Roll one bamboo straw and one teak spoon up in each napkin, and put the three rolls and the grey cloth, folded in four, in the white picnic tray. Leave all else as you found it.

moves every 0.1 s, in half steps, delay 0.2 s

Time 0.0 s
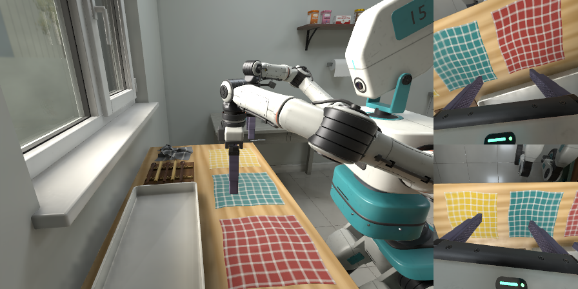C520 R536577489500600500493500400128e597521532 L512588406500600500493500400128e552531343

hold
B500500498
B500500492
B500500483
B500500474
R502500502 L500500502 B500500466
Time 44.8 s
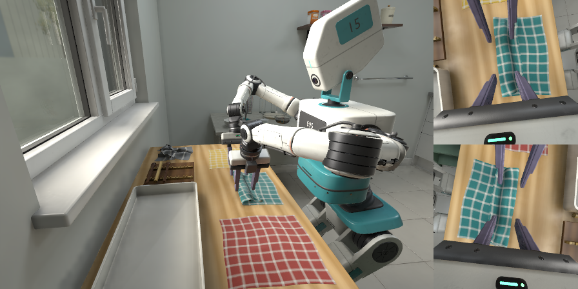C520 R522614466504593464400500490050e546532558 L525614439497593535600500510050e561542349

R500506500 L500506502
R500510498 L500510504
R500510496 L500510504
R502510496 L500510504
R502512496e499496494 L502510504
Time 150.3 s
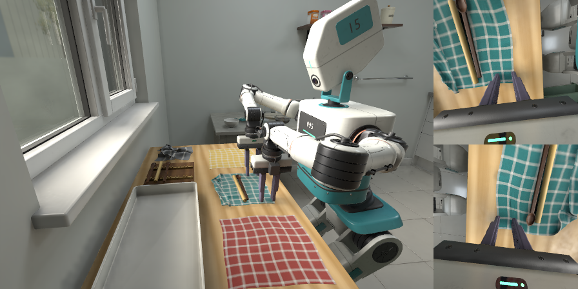C520 R538621479501600491400500491032e542543559 L544621431499600509600500509032e558549351

hold
R500506500 L500504500
hold
R500504500
R500504500500500500496 L500504500500500500496
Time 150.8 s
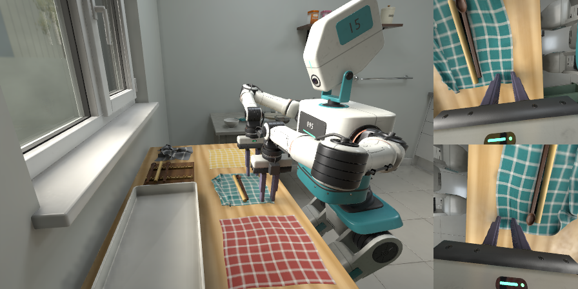C520 R538621479501600491400500491028e542543559 L544621431499600509600500509028e558549351

R498504500 L498506500
R498504500500500500496 L496504500500500500495
R496504500
R496506500500500500496 L496506500500500500496
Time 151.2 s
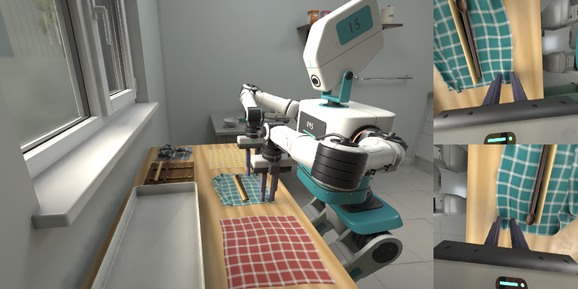C520 R538621479501600491400500491024e542543559 L544621431499600509600500509024e558549351

R496506500 L494506499
R494504501500500500495 L494506499500500500496
R494506501
R494506499500500500497 L496506500500500500497
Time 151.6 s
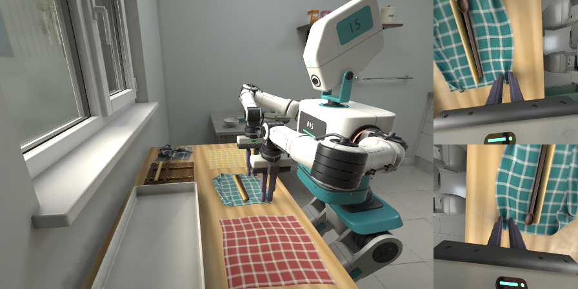C520 R538621478500600491400500491016e542543558 L544621431499600509600500509015e558549351

R494506499 L494506499
R494506499500500500497 L494506497500500500497
hold
R496506500 L496508500500500500497
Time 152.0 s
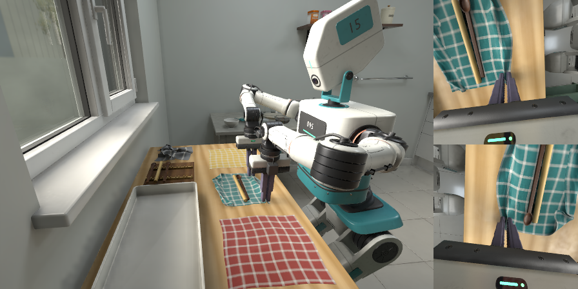C520 R537621478500600492400500490006e542543558 L543621431499600509600500510007e557549351

R494506499 L494508499
R494506501500500500497
R494506501 L496506498500500498504
R494508499 L494508497
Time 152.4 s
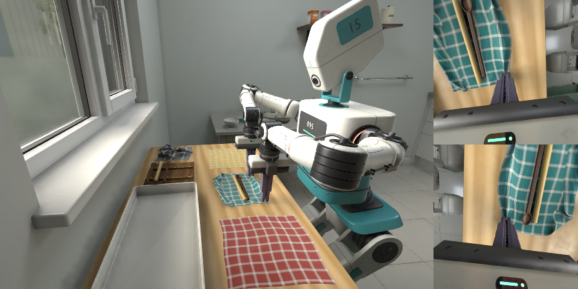C520 R536621478500600492400500490002e542543558 L542621430499600509600501509002e557549351

R496508500500500500504 L496508500500500500500
hold
hold
hold
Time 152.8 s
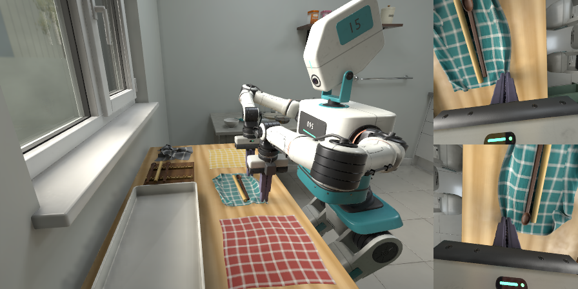C520 R535622478500600492400500490002e541543558 L541621430499600509600500510002e557549351

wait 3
R496500500498500498500 L496500500500500498500
R494492499498500496500 L494492499500500496500
R492484499501500494500 L494484499501500494500
R492478499501500494500 L496480500501500494500
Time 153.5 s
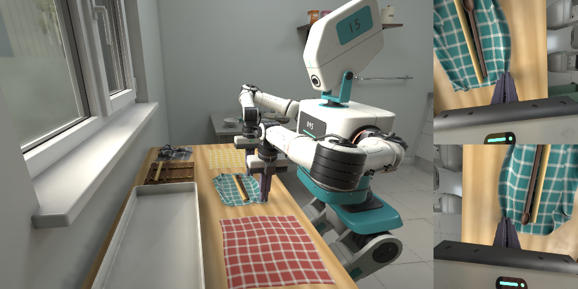C520 R535621478501600491400501490002e542544558 L541621430500600509600499510002e557549351

R492478499501500492500 L490480499501500494500
R490482499501500490500 L488480499501500492500
R488482499501500488500 L482482498501500488500
R484482499501500488500 L476484498501500486500
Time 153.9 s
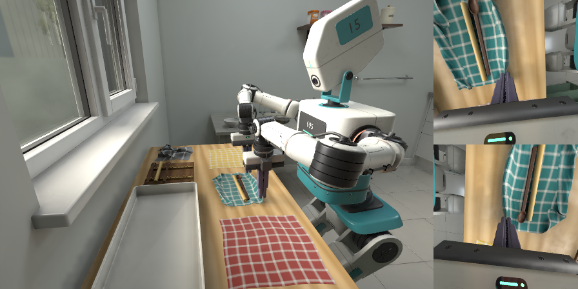C520 R533617478507599492401506490002e542543558 L539617430505599509599494510002e557548352

R480486498501500486500 L474486498501500484500
R478490498503500484500 L472490497501500484500
R478496498503500484500 L472496497501500486500
R478500498501500486500 L474500498501500486500
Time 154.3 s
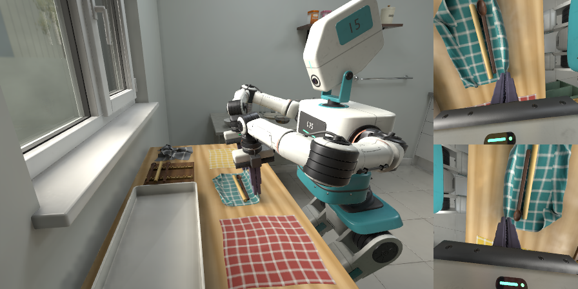C520 R529613478518598493402517491002e540543555 L534613430516598511598483509002e555549354

R476502498499500484500 L476500498501500484500
R474504498501500484500 L474502498501500484500
R474504498501500486500 L474506498501500484500
R476506498501500486500 L476506498501500486500
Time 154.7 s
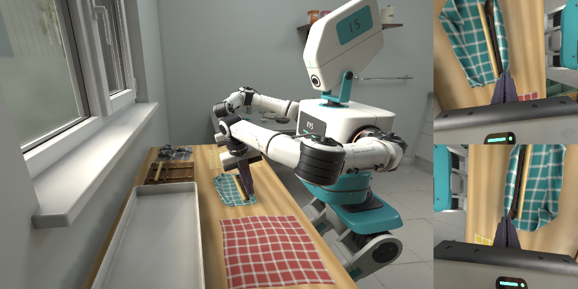C520 R524613477530595494405529491002e537546550 L528613429528595512595471509002e552551358

R476508498501500486500 L476508496499500488500
R476512498503500488500 L476512496499500488500
R478516498503500490500 L478516498501500490500
R480518498501500490500 L480518498501500490500
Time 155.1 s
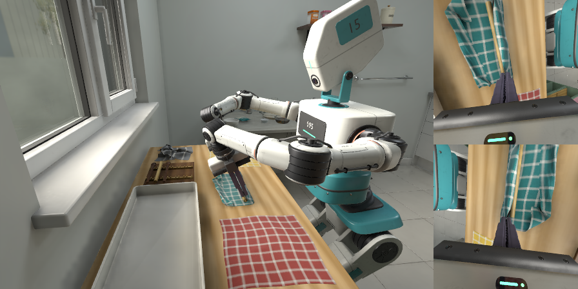C520 R519614477540591495409540491002e534549543 L523614428538592512591460509002e548554364

R482516498501500492500 L482516498501500492500
R486514499500500496500 L488514499501500494500
R494508499500500498500 L494508499
hold
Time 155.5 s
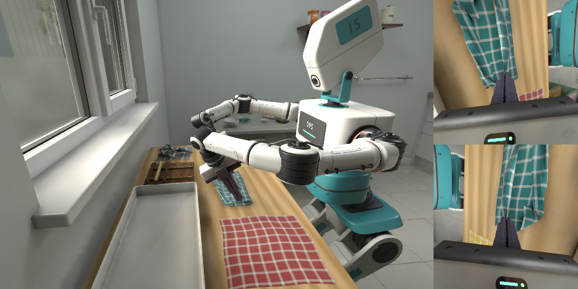C520 R514618476547588496412546491002e531553537 L519618428545588513588454508002e545557369

R500500500
hold
L498500500
R496500500 L496500500
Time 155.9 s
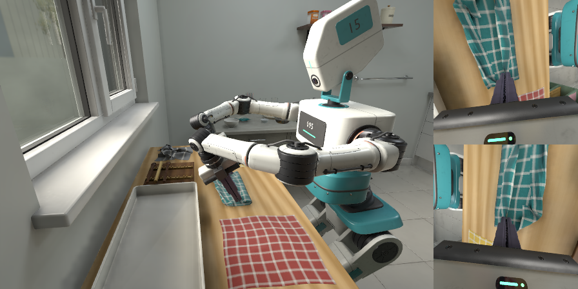C520 R514618476547588496412547491002e531554536 L518619428546588513588453508002e544558370

R492502499 L496502500
R490502499 L494502499
R488502499 L492502499
R486502499 L492502499
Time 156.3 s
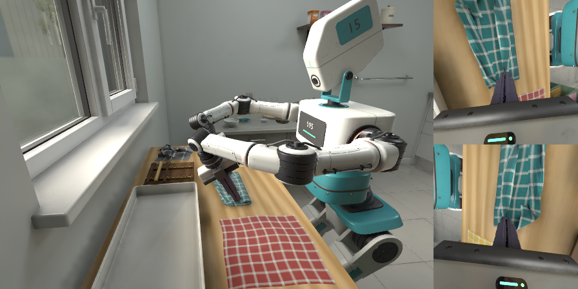C520 R513619476547588496412547492002e531554535 L517619428546588513588453508002e544558371

R488504499 L494504499
R490502499 L494502499
R492502499 L496502500
L498500500
